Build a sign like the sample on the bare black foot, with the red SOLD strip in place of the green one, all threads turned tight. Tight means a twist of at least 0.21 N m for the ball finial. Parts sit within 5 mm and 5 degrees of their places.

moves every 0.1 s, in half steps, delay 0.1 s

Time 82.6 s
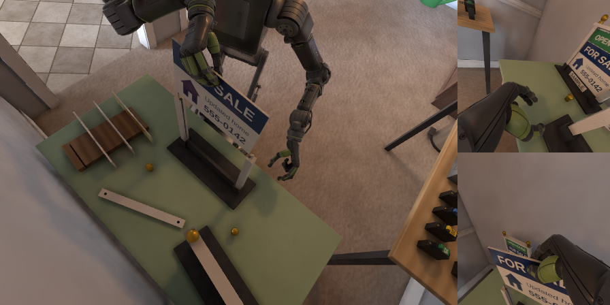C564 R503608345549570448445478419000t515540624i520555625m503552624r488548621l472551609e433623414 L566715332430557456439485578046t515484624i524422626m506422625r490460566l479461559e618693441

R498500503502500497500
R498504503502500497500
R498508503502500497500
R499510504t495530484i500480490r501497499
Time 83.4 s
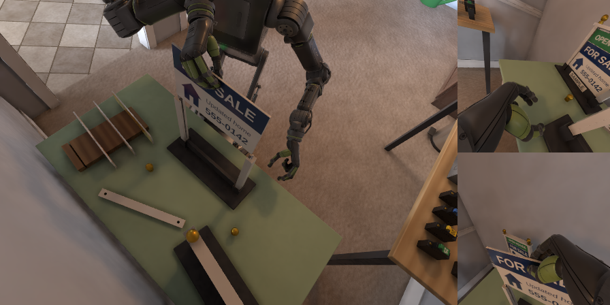C564 R504611345551570449445481419000t515540624i520554625m503552624r488549622l472551609e433625414 L566715332430557456439485578046t515484624i524422626m506422625r490460566l479461559e618693441

R502510501
R498510503499500497500
R496512507498500496500
R492510509
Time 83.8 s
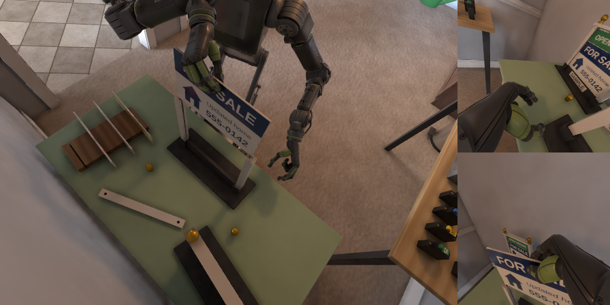C564 R504613344551570449445482419000t515540624i520554625m503552624r488549622l472551609e433627414 L566715332430557456439485578046t515484624i524422626m506422625r490460566l479461559e618693441

R491510511497500498500
R493506510497500498500
R496504507
R498502503498500499500
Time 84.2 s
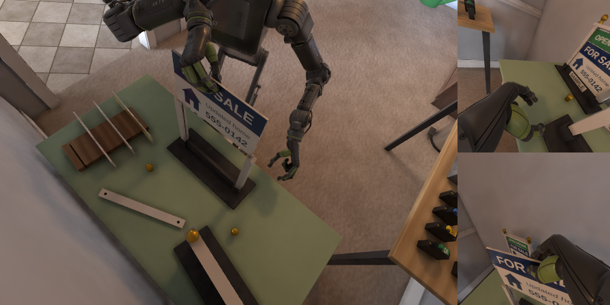C564 R503615346552567448444481419000t515540624i520554625m503552624r488549622l472551609e431630415 L566715332430557456439485578046t515484624i524422626m506422625r490460566l479461559e618693441

hold
hold
hold
R498494503
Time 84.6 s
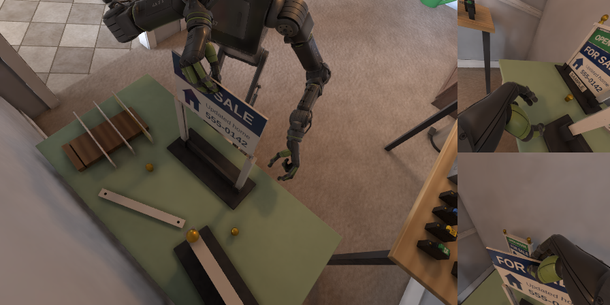C564 R503615346553567447444481419000t515540624i520554625m503552624r488549622l472551609e431630415 L566715332430557456439485578046t515484624i524422626m506422625r490460566l479461559e618693441

R498486503
R499474504t494530485i499481491r500495498
R499466504
R499470504e504470501
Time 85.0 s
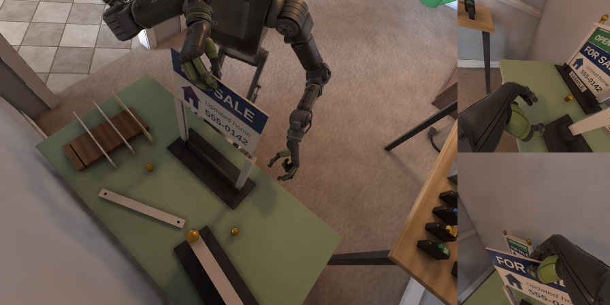C564 R503611346553567447444481419000t514539624i522554625m503552624r487550622l472551609e431629415 L566715332430557456439485578046t515484624i524422626m506422625r490460566l479461559e618693441

R498482503t495531484i497486494r501495498
R498490503
R498498503
Rt497531484i498484492r501496498
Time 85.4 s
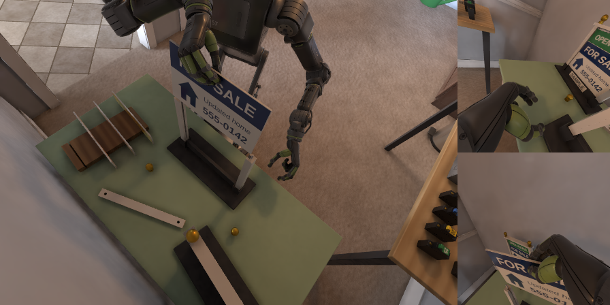C564 R503607346553567447444481419000t513539624i521554625m503552624r487550622l472551609e432625415 L566715332430557456439485578046t515484624i524422626m506422625r490460566l479461559e618693441

hold
Ri499483491
R498498503i499482492m502490495r502495497
R498496503501502498500t499531485i501481491r502494497
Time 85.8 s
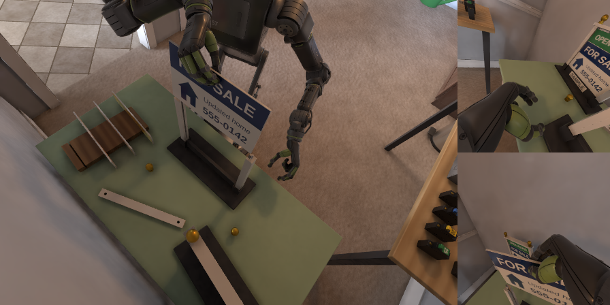C564 R503607346553567447444481419000t511539624i517554624m503552625r487550622l472551609e432625415 L566715332430557456439485578046t515484624i524422626m506422625r490460566l479461559e618693441

R499496502504504498500i502479490
R502498501507504497500t500531485i500482491r501493497
R502500501508506498500
R500500500508508498500t501532484i499484492
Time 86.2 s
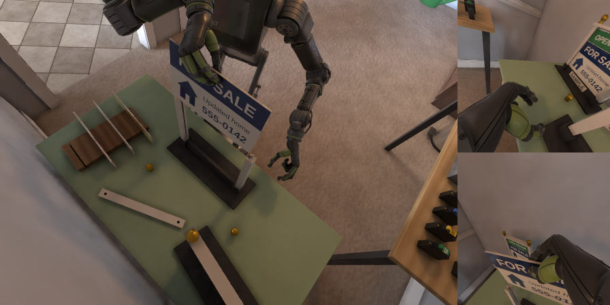C564 R503607345552568449442485420000t511538624i522553625m504552625r487551622l472551609e433624414 L566715332430557456439485578046t515484624i524422626m506422625r490460566l479461559e618693441

R500500500507506497500i498487494
R499502502504504498500
hold
hold
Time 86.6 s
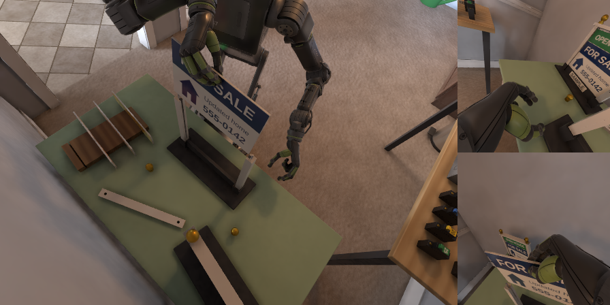C564 R503607345551570450438489422000t511538624i523553625m504552625r487551622l472551609e436622414 L566715332430557456439485578046t515484624i524422626m506422625r490460566l479461559e618693441

Rt503532484
hold
R498500503501500498500
R499500502
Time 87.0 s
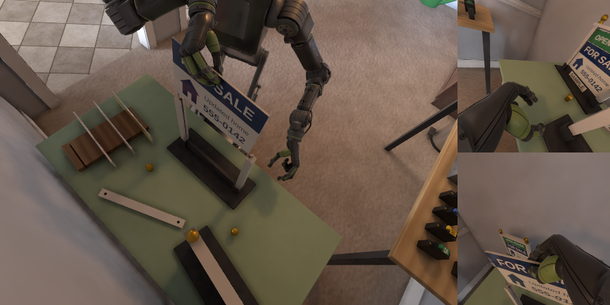C564 R503607345551570450438489422000t512538624i523553625m504552625r487550622l472551609e436622414 L566715332430557456439485578046t515484624i524422626m506422625r490460566l479461559e618693441

R499500502502500497500
R499500502505500496500
R499500502505502496500t504532484i497485493r502493496
R501500503503502495500
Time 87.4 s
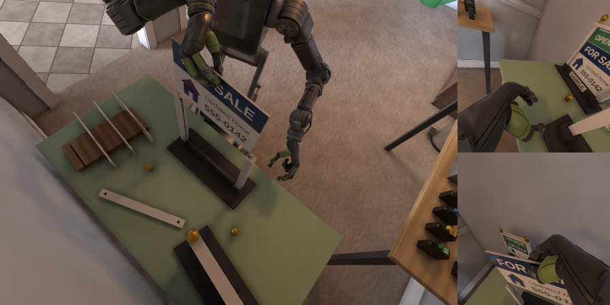C564 R503607344553570452438493422000t512538624i522553625m504552625r487550622l472551609e436622413 L566715332430557456439485578046t515484624i524422626m506422625r490460566l479461559e618693441

R501500503
R498500503501500498500t505532484i500482491r501495497
R498500503
hold
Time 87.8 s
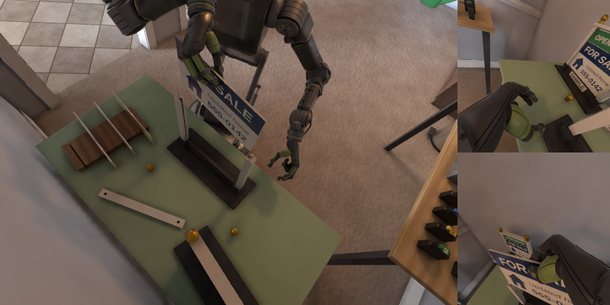C564 R504607344554569452437495422000t512539624i519554625m504552625r488549621l472551609e437622413 L566715332430557456439485578046t515484624i524422626m506422625r490460566l479461559e618693441

hold
R499498504
hold
R499498504494496501500
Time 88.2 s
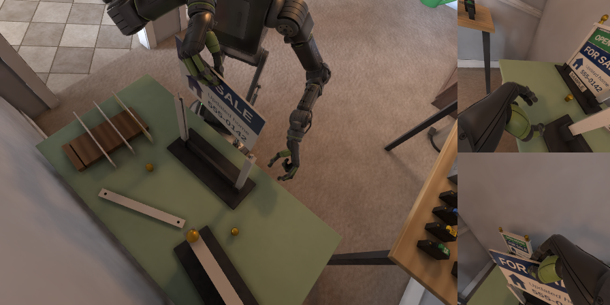C564 R504607344554569452437495422000t512539624i519554625m504552625r488549621l472551609e437622413 L566715332430557456439485578046t515484624i524422626m506422625r490460566l479461559e618693441

R499500504491494503500t505532484i501481491r500496498
R498502503491494503500
R499502504491494503500
R499502504492494504500
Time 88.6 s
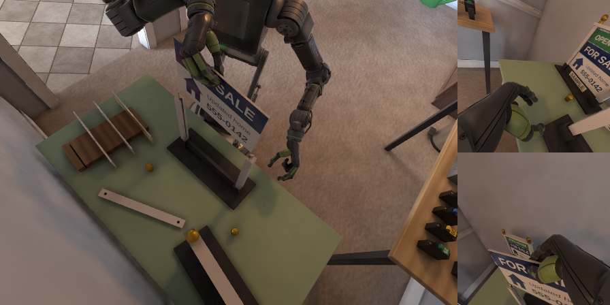C564 R504607344554568450440490420000t512539624i520554625m504552625r487549621l472551609e436623413 L566715332430557456439485578046t515484624i524422626m506422625r490460566l479461559e618693441

R499502504493496503500t506532484i500482492
R498502503497498501500
hold
Ri502479489r501497499
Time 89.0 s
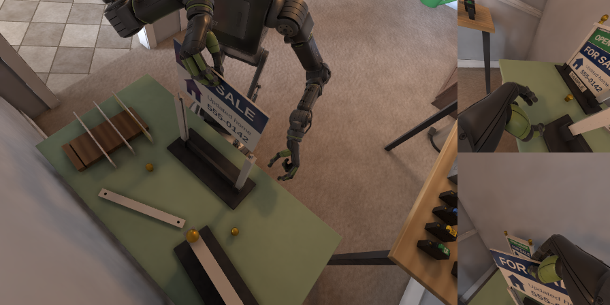C564 R504607344555567449443486419000t513539624i517554625m504552625r487548621l472551609e434625414 L566715332430557456439485578046t515484624i524422626m506422625r490460566l479461559e618693441

hold
hold
R499500504497500501500i499483492
R499500504496498502500
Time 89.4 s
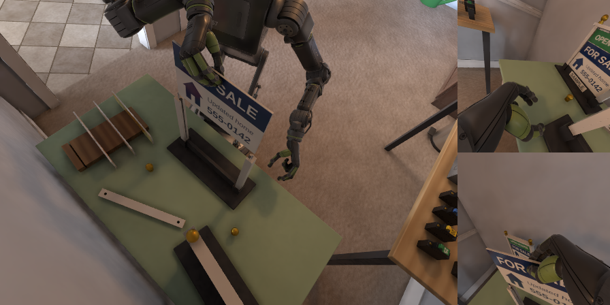C564 R504607344555567449443486419000t514538624i521553625m504551624r488549621l472551609e434625414 L566715332430557456439485578046t515484624i524422626m506422625r490460566l479461559e618693441

R498502503495496504500i497486494
R498502503494496506500t501533483i494491496m501491495r501495497
R499502504495498504500i495489495
R499500504496498502500t501531484i497483492r500497498
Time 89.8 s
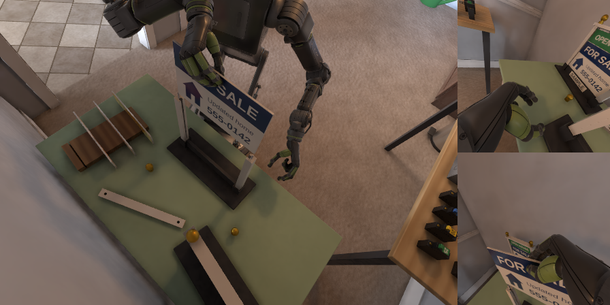C564 R504607344554567448445481419000t516540624i522555626m504551624r488548621l472551609e433625414 L566715332430557456439485578046t515484624i524422626m506422625r490460566l479461559e618693441

Rt501530485i497480491r500499499
R498500503499500502500
hold
Ri494487494
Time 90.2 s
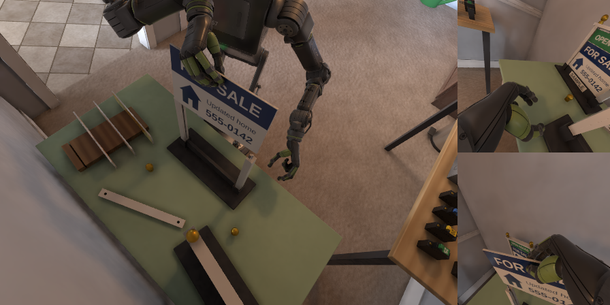C564 R504607344553567448446479418000t516538624i526553625m504551625r487551621l472551609e433626414 L566715332430557456439485578046t515484624i524422626m506422625r490460566l479461559e618693441

hold
R497500505
R497504505i498482491
R498510503500498500500i498480490m501490494
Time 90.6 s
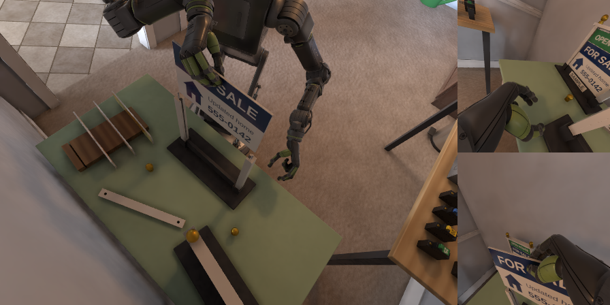C564 R504607345553567448446479419000t516540624i521555625m504551625r488549620l472551609e433626414 L566715332430557456439485578046t515484624i524422626m506422625r490460566l479461559e618693441

R498514503t501530485i500479490
R499514502
R503512499t499531484i497483492m502491495r501497499
R504512501
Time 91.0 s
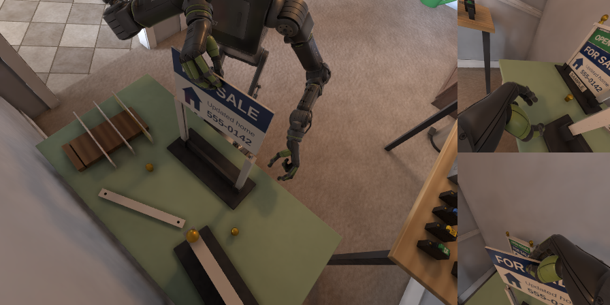C564 R504610344553567448447479418000t517539624i523554625m503551624r488549621l472551609e432627415 L566715332430557456439485578046t515484624i524422626m506422625r490460566l479461559e618693441

R503512499
R499512502498500499500i495485493m500490494r501495498
R496512507
R492512509498500496500e489502505
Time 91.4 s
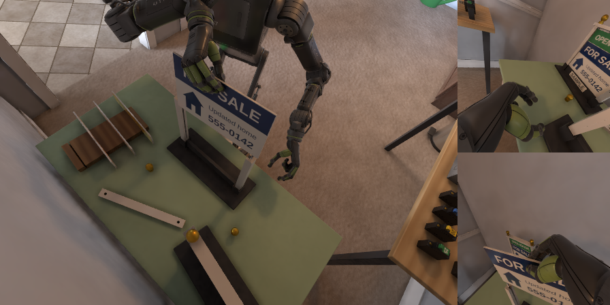C564 R505613344554566448447479418000t517539624i522554625m505552624r488549621l472551609e432629414 L566715332430557456439485578046t515484624i524422626m506422625r490460566l479461559e618693441

R492510509496500495500t499530485i498481491
R492508509
R496506507498500499500
Rt498531484i496484492r500496498
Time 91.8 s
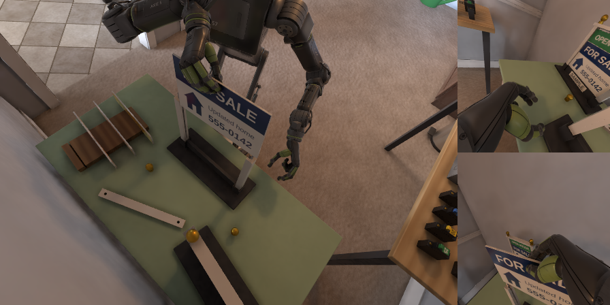C564 R503614345555564446446479419000t517539624i524554625m505551624r488549621l472551609e430631415 L566714332430557456439485578046t515484624i524422626m506422625r490460566l479461559e618694441

R499500504
hold
Ri498481491m500491495r501496498
hold
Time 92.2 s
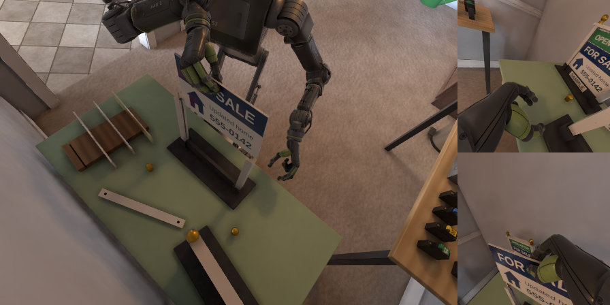C564 R503615345555564446446479419000t516540624i521555625m505551624r488548620l472551609e429632416 L566715332430557456439485578046t515484624i524422626m506422625r490460566l479461559e618694441

R498496503
R498488503t498530485i497483492
R498476503
R499466504i495485493r500495497
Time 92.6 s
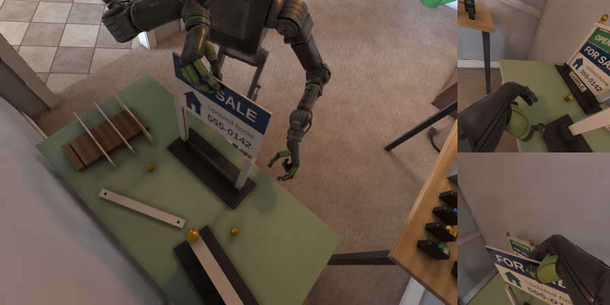C564 R503613345555564446446479419000t517538624i526553625m505551624r488549621l472551609e430631416 L566715332430557456439485578046t515484624i524422626m506422625r490460566l479461559e618694441

R499462504t498532484i493488495
R498464503
R498472503i498482491
R498482503
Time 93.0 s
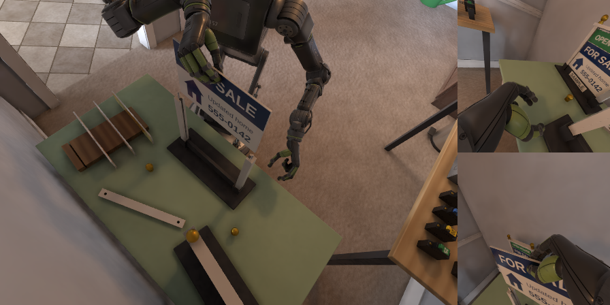C564 R503605345555564447446479419000t515539624i521555625m505551624r487547620l472551609e431626415 L566715332430557456439485578046t515484624i524422626m506422625r490460566l479461559e618694441

Ri500480490
Rt501531485i503479490
hold
hold
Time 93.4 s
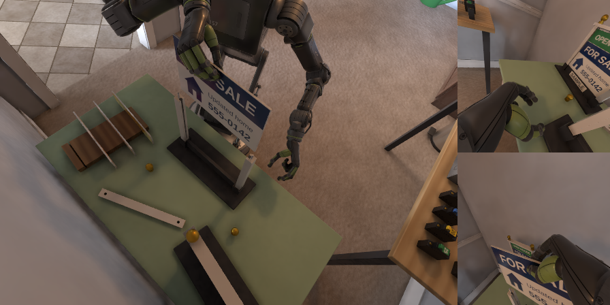C564 R503604345555564446446479419000t515539624i519554625m505551624r488546619l472551609e432625415 L566715332430557456439485578046t515484624i524422626m506422625r490460566l479461559e618694441

Rt499529486i500482492m499493497r501497499
R501504503502500501500t499528487i500483492
R499508502502498504500t499527488i499484493
R499512502502496504500t498526488i498487494m501494497
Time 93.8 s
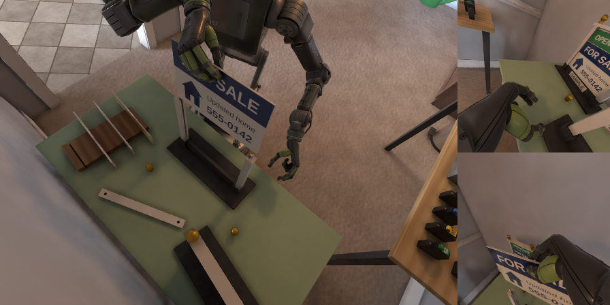C564 R503604345555565447446479418000t515538624i522553625m504551624r488548621l472551609e432625415 L566715332430557456439485578046t515484624i524422626m506422625r490460566l479461559e618694441

R498514503504496505500
R498512503504498505500
R498508503502498504500t498525489
R501506503501498503500i498487494
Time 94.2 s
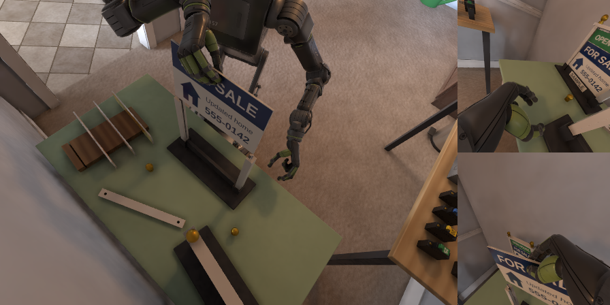C564 R503607345554568450449479417000t515538624i522554625m505551624r488548620l472551609e432625415 L566715332430557456439485578046t515484624i524422626m506422625r490460566l479461559e618694441

hold
hold
hold
hold
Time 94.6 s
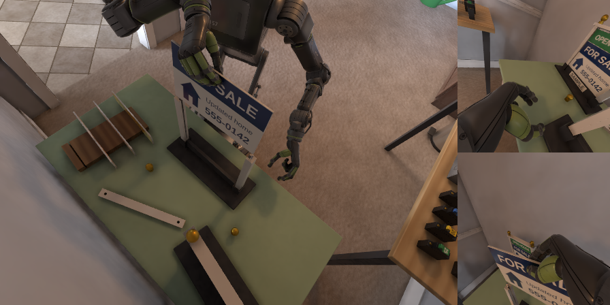C564 R503607345554568451450479416000t515538624i521554625m505551624r488548620l472551609e432625415 L566715332430557456439485578046t515484624i524422626m506422625r490460566l479461559e618694441

R498500503503502499500
R498500503507504497500
R498500503509504497500
R498500503508504498500m500495497r501495497
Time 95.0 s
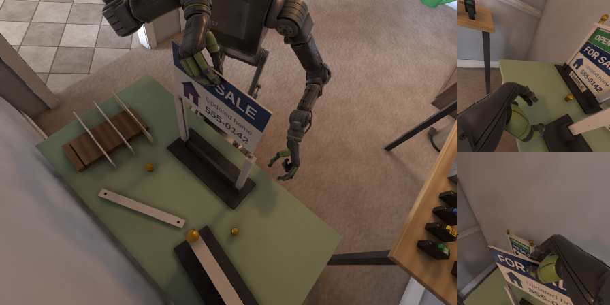C564 R503607345554569452448483416000t515538624i521554625m505551624r488548620l472551609e433625415 L566715332430557456439485578046t515484624i524422626m506422625r490460566l479461559e618694441

R496500502508504498500
R498500503507504497500
R498500503
hold
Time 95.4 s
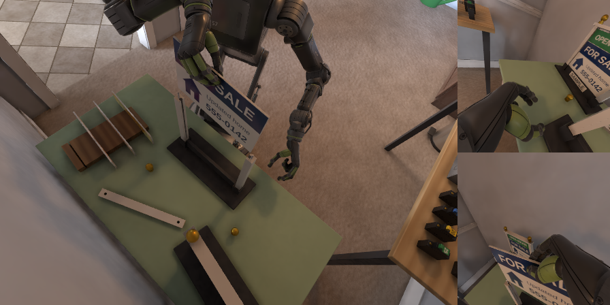C564 R503608345553571455446488417000t515538624i521554625m504551624r488547620l472551609e434623414 L566715332430557456439485578046t515484624i524422626m506422625r490460566l479461559e618694441

hold
hold
R499502502497498501500
R499506502
R498510503497498501500
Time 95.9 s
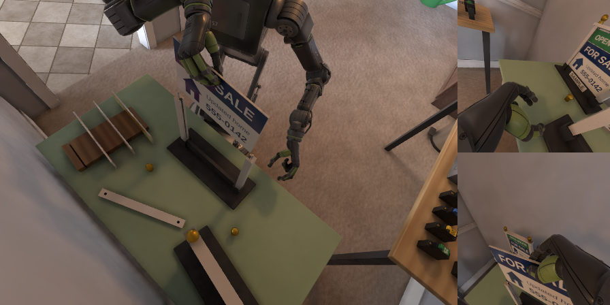C564 R503608345554571454446487417000t515538624i521554625m504551624r488547620l472551609e434623414 L566715332430557456439485578046t515484624i524422626m506422625r490460566l479461559e618694441

R499512504
R501514503
R502512501
R503510499
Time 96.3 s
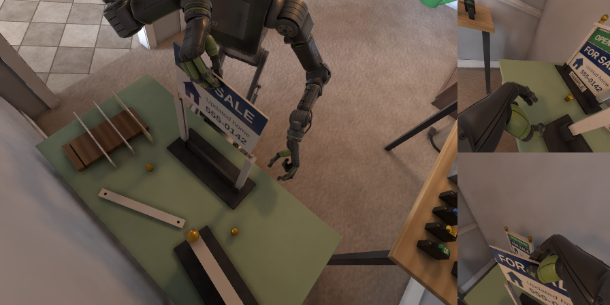C564 R503610345554571454447486416000t515538624i521554625m504551624r488547620l472551609e433626414 L566715332430557456439485578046t515484624i524422626m506422625r490460566l479461559e618694441

R503510499e500496500
R502510501m500496498
R497510505498500499500
R493512507498498496500
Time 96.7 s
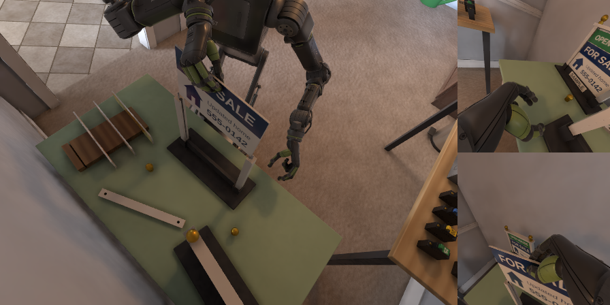C564 R504612344554571454447486416000t515538624i521554625m504551624r488547620l472551609e433626414 L566714332430557456439485578046t515484624i524422626m506422625r490460566l479461559e618693441

R492510509
R492508509498500496500
R494506508
R496504507498500499500
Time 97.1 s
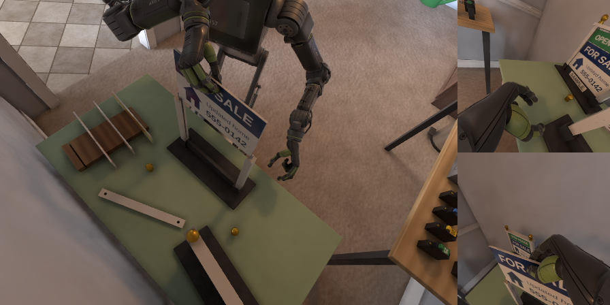C564 R503614345556569453447486416000t515538624i521554625m504551624r488547620l472551609e431629415 L566715332430557456439485578046t515484624i524422626m506422625r490460566l479461559e618693441

hold
hold
hold
hold
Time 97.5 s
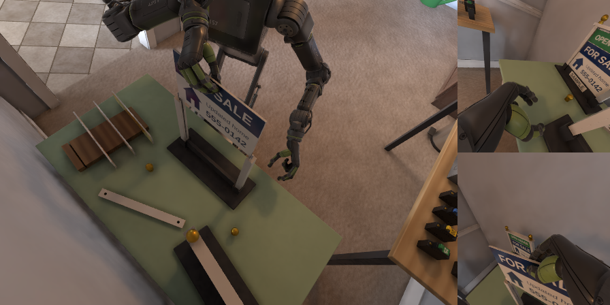C564 R502615345556568453447486416000t515538624i521554625m504551624r488547620l472551609e430630415 L566715332430557456439485578046t515484624i524422626m506422625r490460566l479461559e618693441

R499502502
R501504503
R502508501
R501512503
R499516502
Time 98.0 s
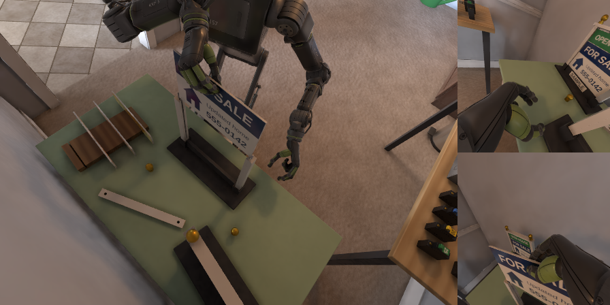C564 R503616345556568453447486416000t515538624i521554625m504551624r488547620l472551609e431631415 L566715332430557456439485578046t515484624i524422626m506422625r490460566l479461559e618693441

R498516503
R498516503
R498512503
R498508503m500497499r501494497
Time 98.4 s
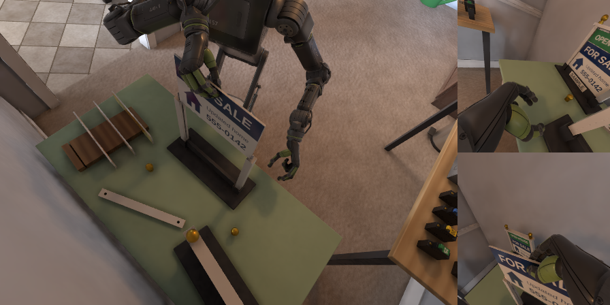C564 R503619345556568453447486416000t515538624i521554625m504551624r488547620l472551609e430633415 L566715332430557456439485578046t515484624i524422626m506422625r490460566l479461559e618693441

R499504504498500499500
hold
hold
hold
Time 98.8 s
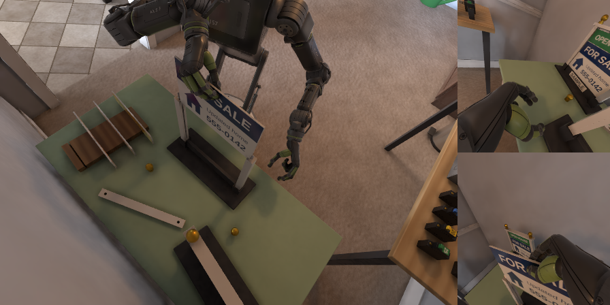C564 R503620345556568453447486417000t515538624i521554625m504551624r487547620l472551609e430634415 L566715332430557456439485578046t515484624i524422626m506422625r490460566l479461559e618693441

R498504503
R498510503
R498520503
R497530505t498524489r502493496
R497542505498500499500
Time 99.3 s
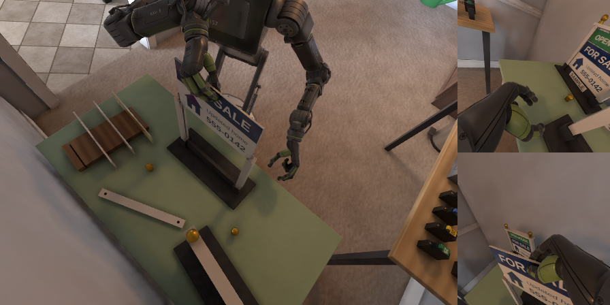C564 R503622345556568453447486417000t515538624i521554625m504551624r487547620l472551609e429636416 L566715332430557456439485578046t515484624i524422626m506422625r490460566l479461559e618693441

R497550505e487526508
R498566503e489534509
R499580504e489546512
R498590503e490552515
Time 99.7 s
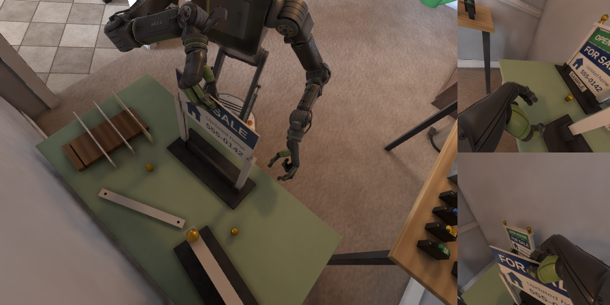C564 R502633345556567452447485417000t515538624i521554625m504551624r487546620l472551609e427643418 L566715332430557456439485578046t515484624i524422626m506422625r490460566l479461559e618694441

R498594503e491554518
R501596503e495554518
R501594503e496552521
R498594503e496552524
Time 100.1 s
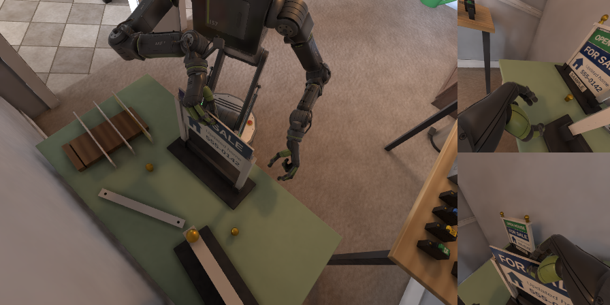C564 R503653345556567452447485417000t515538624i521554625m504551624r487546620l472551609e425655422 L566715332430557456439485578046t515484624i524422626m506422625r490460566l479461559e618694441

R498594503501500498500e499550523
R498590503e499546523
R499580502e501538520
R501560503e502528516 L499500502
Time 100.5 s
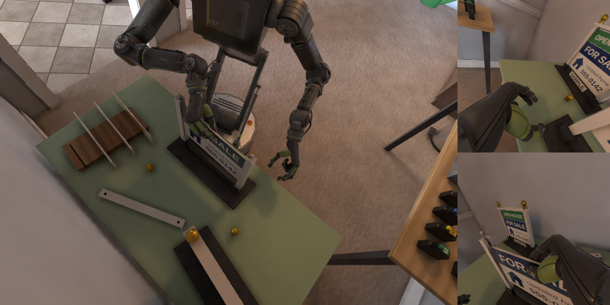C564 R502674345557567452447486417000t515538624i521554625m504551624r487547620l472551609e424667427 L566715332430557457439485578046t515484624i524422626m506422625r490460566l479461559e618694441

R499542502e501518510
R499524502
R498514503
hold
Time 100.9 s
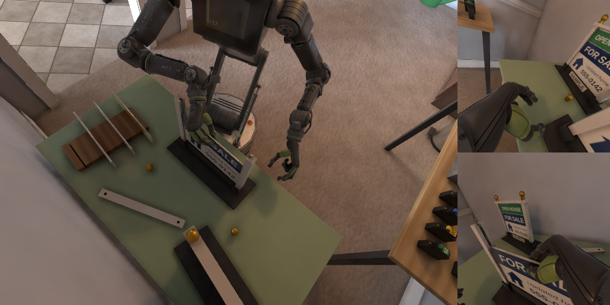C564 R502684345557567452447486417000t515538624i521554625m504551624r487546620l472551609e425672430 L566715332430557456439485578046t515484624i524422626m506422625r490460566l479461559e618694441

R501504503
R499504502500500500500
R499504502
Rt498519492i499490496m500498499r502495497
R499504502500500500500t499506498i500497499m500499500r501498499
Rt500499500i500501500m500501500r500501500l500501500
Rt500497500i500503500m500503500r499503500l500504500
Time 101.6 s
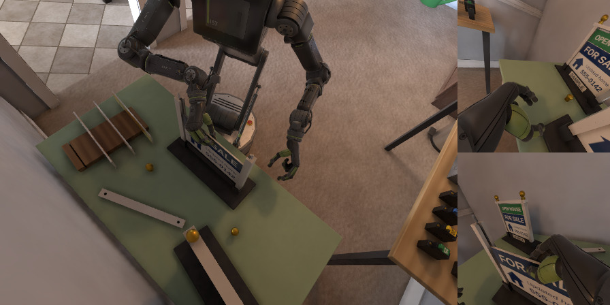C564 R502684345557567452447485417001t515537624i521554625m504551625r488547620l472551609e425672430 L566715332430557456439485578046t515484624i524422626m506422625r490460566l479461559e618694441

Rt499496500i500505500m500505500r499504500l500506500
Rt499484499i500514500m500516500r499519501l500519500
Rt500485500i500516500m500513500r499523502
Rt500490500i500511500m500514501r500518501
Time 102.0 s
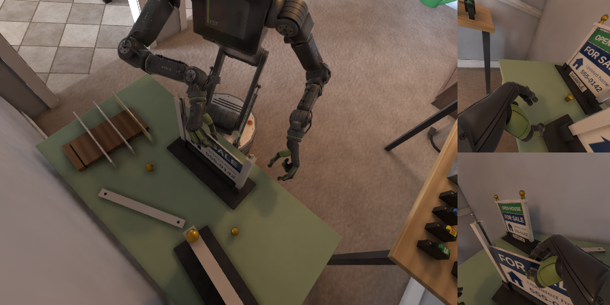C564 R502684345557567452447486416021t515527624i521564625m504562625r486559621l472564610e425672430 L566715332430557456439485578046t515484624i524422626m506422625r490460566l479461559e618694441

Rr501508501l500507500
Rr501503500
hold
hold
hold
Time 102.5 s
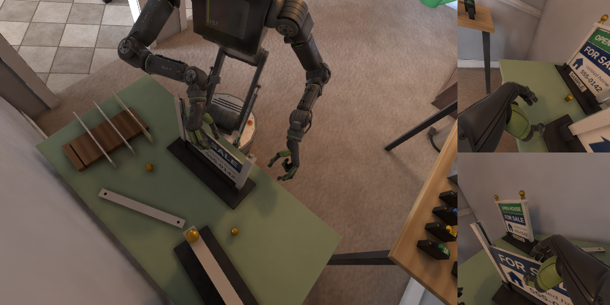C564 R502684345557567452447486417036t515521624i521572625m504572626r487573621l472574609e425672430 L566715332430557456439485578046t515484624i524422626m506422625r490460566l479461559e618694441

R499500502t500501500
R499498502
R499496502
R501492503
R501480503
R499466502499500502500
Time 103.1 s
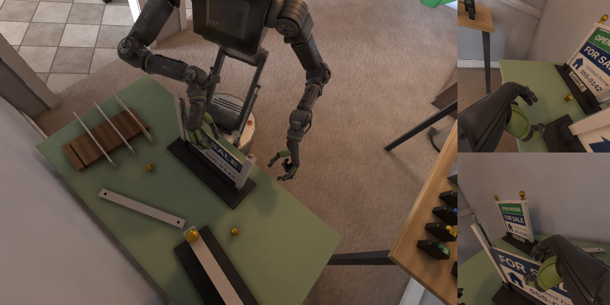C564 R502683345557567452447486417035t515521624i521572625m504572626r487573621l472574609e425672430 L566715332430557456439485578046t515484624i524422626m506422625r490460566l479461559e618694441

R495448497502500508500e498456474
R487432491504500515500e496434466
R476422486506500523500e498418463
R459422485509500530500e498412467
